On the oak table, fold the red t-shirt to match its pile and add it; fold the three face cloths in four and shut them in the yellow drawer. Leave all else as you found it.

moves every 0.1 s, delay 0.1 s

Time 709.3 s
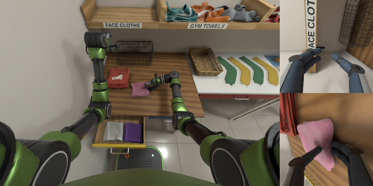C557 R514685380440580503580560509022t500480646i512519646m488518647e556640294 L449599418503522597500598478026t500522646i512479647m488479646e445632307 E500557

R496501500t500505500i500495500m500494500
R497501499t500506500i500495500m500494500
R498501499t500506500i500495500m500494500
Rt500507499i500495500m500493499
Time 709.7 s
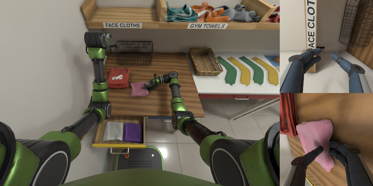C557 R513686380440580503580560509012t500484646i512515647m488512647e556640294 L449599418503522597500598478026t500522646i512479647m488479646e445632307 E500557

Rt500503499i500494500m500493499
Ri500494500m500492499
Ri500493499m500497499
Ri500492499
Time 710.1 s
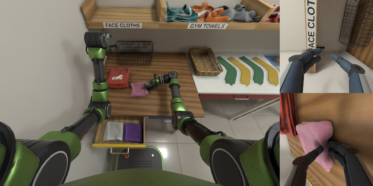C557 R513686380440580503580560509009t500485647i512512648m488509648e556640294 L449599418503522597500598478026t500522646i512479647m488479646e445632307 E500557

Ri500492499
Ri500492499
Ri500491499
Rt500515494i500488494m500488495
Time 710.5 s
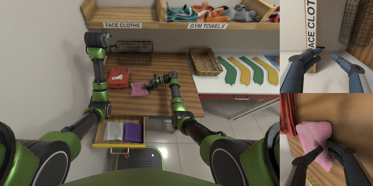C557 R513686380440580503580560509008t500484647i512508648m488509648e556640294 L449599418503522597500598478026t500522646i512479647m488479646e445632307 E500557

Rt500526487i500480489m500479490
R499499499t500535479i500473483m500473485
R500495499i500474484e500494503 L500495499e500496500
R500488499t500533481e500487503 L500488499e500488500
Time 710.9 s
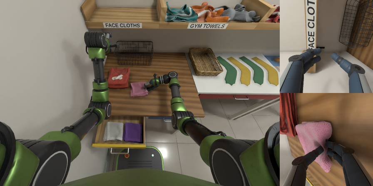C557 R513686380440580503580560509003t500486646i512506648m488506647e556640294 L449599418503522597500598478026t500522646i512479647m488479646e445632307 E500557

R500479499t500532481e500478503 L500478498e500480501
R500471499e500474503 L500471498e500473502
R500466499e500472502 L500466498e500470504
R500467499e500472502 L500468499e500471503
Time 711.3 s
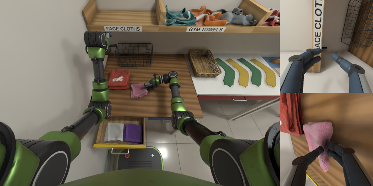C557 R517688377440580502580560510003t500486645i512506647m488506647e561645292 L454602414502522598500598478026t500522646i512479647m488479646e450635304 E500557

R500472499e500472503 L500472499e500473501
R500473499e500472503 L500473499e500473501
R500474499e500472503 L500473499e500474500
R500473499e500472503 L500473499e500474500
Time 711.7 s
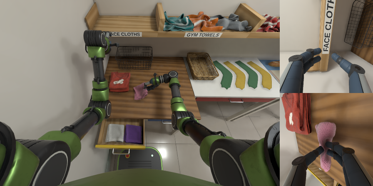C558 R514682380440580502580560511003t500486645i512506647m488506647e558639295 L450595416501522598500598478026t500522646i512479647m488479646e447630306 E500557

R500477499e500472503 L500477499e500476498
R500484499e500476504 L500485498e500482497
hold
hold
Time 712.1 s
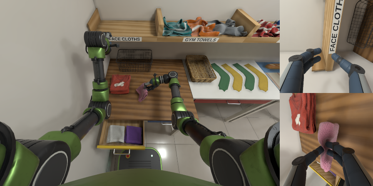C557 R517682384440580503580560509003t500486645i512506647m488506647e560637298 L453596421502522598500598478026t500522646i512479647m488479646e449628311 E500557

R500499499
hold
L500498499
hold
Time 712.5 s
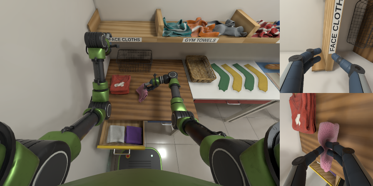C557 R517683384440580503580560509003t500486645i512506647m488506647e560637298 L453597421502522597500598478026t500522646i512479647m488479646e449629310 E500557

hold
hold
R498494499
R496489498500500499500
R493483497
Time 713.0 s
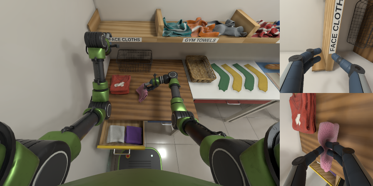C557 R517683384440580503580560509003t500486645i512506647m488506647e560637298 L453596421502522598500598478026t500522646i512479647m488479646e449629310 E500557

R491479496500500498500
R489477494501501498500
R488476493501501497500
R488479490501501497500
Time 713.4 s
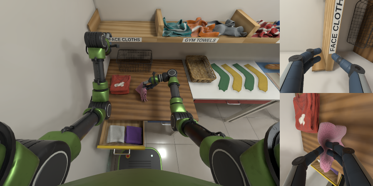C557 R514676383442581503581558509003t500486645i512506647m488506647e559639296 L453596421502522598500598478026t500522646i512479647m488479646e449629310 E500557

R488483488501502498500
R488487484501502498500
R488488481501502499500
R488489476501502499500
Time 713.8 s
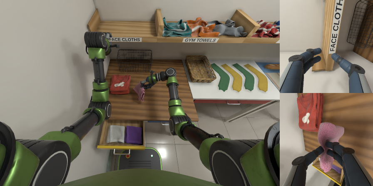C557 R510670380445583505583555508003t500486645i512506647m488506647e557641292 L453596421502522598500598478026t500522646i512479647m488479646e449629310 E500557

R489491473501502498500
R490493472501502498500
R491495472501502499500
R493497476501502499500
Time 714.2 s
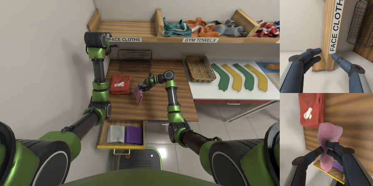C557 R506667371447584508585553507003t500486645i512506647m488506647e555645283 L453596421502522598500598478026t500522646i512479647m488479646e449629310 E500557

R495498481
R497499488
hold
hold
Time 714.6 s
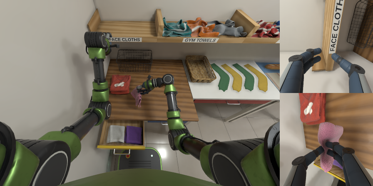C557 R504667365448585510585552506003t500486645i512506647m488506647e555648276 L453596421502522598500598478026t500522646i512479647m488479646e449629311 E500557

hold
hold
hold
hold
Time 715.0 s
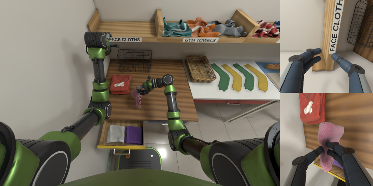C557 R503667364448585509585552506003t500486645i512506647m488506647e555648276 L453596421502522598500598478026t500522646i512479647m488479646e449629310 E500557

hold
hold
hold
hold
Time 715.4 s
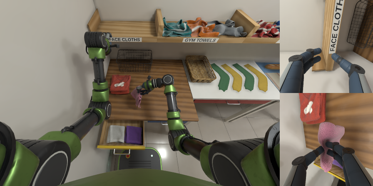C557 R503667364448585509585552506003t500486645i512506647m488506647e555648276 L453596421502522598500598478026t500522646i512479647m488479646e449629310 E500557

hold
hold
hold
hold
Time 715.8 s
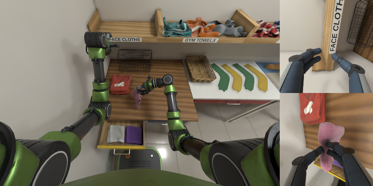C557 R503667364448585509585552506003t500486645i512506647m488506647e555648276 L453596421502522598500598478026t500522646i512479647m488479646e449629310 E500557

hold
hold
hold
hold
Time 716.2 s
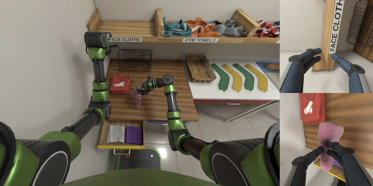C557 R503667364448585509585552506003t500486645i512506647m488506647e555648276 L453596421502522598500598478026t500522646i512479647m488479646e449629310 E500557

hold
hold
hold
R498499495
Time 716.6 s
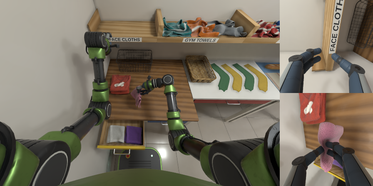C557 R503667364448585509585552506003t500486645i512506647m488506647e555648276 L453596421502522598500598478026t500522646i512479647m488479646e449629310 E500557

R496499490
R493499483501501500500
R491499478
R489500473
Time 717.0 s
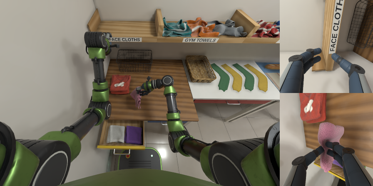C557 R502667362448585510585552506003t500486645i512506647m488506647e555649273 L453596421502522598500598478026t500522646i512479647m488479646e449629310 E500557

R488500471
R486501469
R486501469501500500500
R485501470
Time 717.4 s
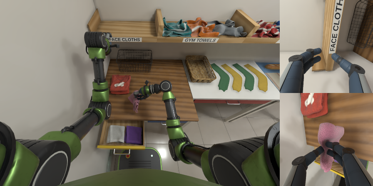C557 R498667352448585511585552505003t500486645i512506647m488506647e555651265 L453596421502522598500598478026t500522646i512479647m488479646e449629311 E500557

R485501470501501500500
R484501471
R484502471
R484503471
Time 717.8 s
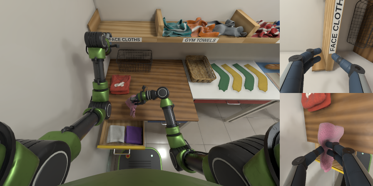C557 R492667342448585512586552505003t500486645i512506647m488506647e556652255 L453596422502522598500598478026t500522646i512479647m488479646e449629311 E500557

R484504471
R483505471
R483505471500500501500
R482507471
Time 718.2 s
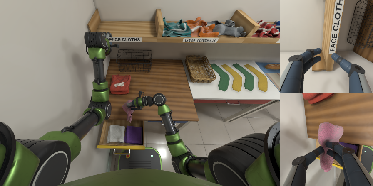C557 R486669332448585512586552505003t500486645i512506647m488506647e557653247 L453596422502522598500598478026t500522646i512479647m488479646e450629311 E500557

R482508472
R481509473
R481509474
R480510475
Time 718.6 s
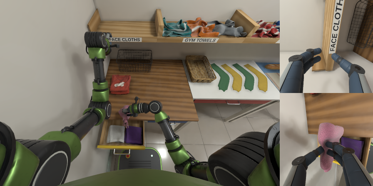C557 R480672323448584512585552505003t500486645i512506647m488506647e561653241 L453596422502522598500598478026t500522646i512479647m488479646e449629311 E500557

R480511475
R480511477
R479511478
R477512479
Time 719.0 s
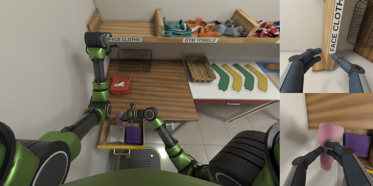C557 R473676314448584512585552505003t500486645i512506647m488506647e564652237 L453596422502522598500598478026t500522646i512479647m488479646e450629311 E500557

R475513480
R474515481
R474515482
R476517484
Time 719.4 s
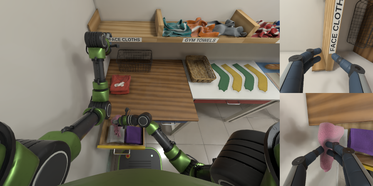C557 R464681308448584512585552505003t500486645i512506647m488506647e566652238 L453596422502522598500598478026t500522646i512479647m488479646e449629311 E500557

R478518487
R480521491
R483522495
R485525497
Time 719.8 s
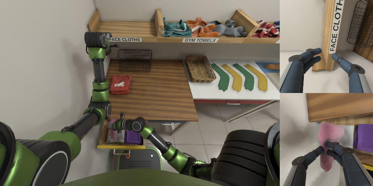C557 R456687303448584512585552505003t500486645i512506647m488506647e565652241 L453596422502522598500598478026t500522646i512479647m488479646e450629311 E500557

R487527498
R490528498
R492526499
R494522499
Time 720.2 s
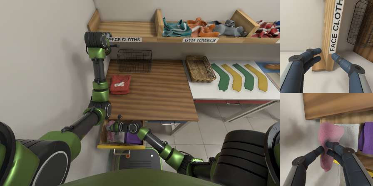C557 R451697302448584512585552505003t500486645i512506647m488506647e563653243 L453597422502522597500598478026t500522646i512479647m488479646e450629311 E500557

R496517499
R498510499
hold
hold
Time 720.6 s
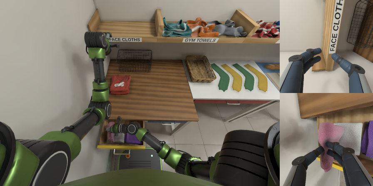C557 R449703302448584512585552505003t500486645i512506647m488506647e561653245 L453596422502522598500598478026t500522646i512479647m488479646e450629311 E500557

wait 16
R501502500
R501504501
R502507502
R503508502
